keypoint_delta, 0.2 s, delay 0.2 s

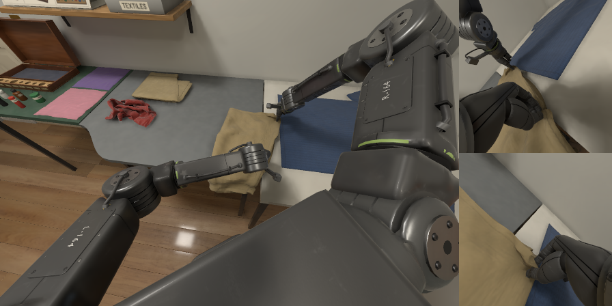R 234 511 571, 0 100 0, 19 0 98, 0, tips 13 31 105, 14 43 105, 5 38 52, -9 36 47, -18 35 43. L 121 514 301, 1 100 0, -50 1 -87, 0, tips 15 -38 102, 17 -49 104, 7 -45 106, -11 -42 102, -23 -44 92. Base. Head -26 54. Camera 535, 0 82 58, 100 0 0

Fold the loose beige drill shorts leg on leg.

R500501500t502512493i502490493m500498504r500499503l500500503 L500501500497500495502500503t500495496i500501499m497499498r500492501l499493500 B500500500
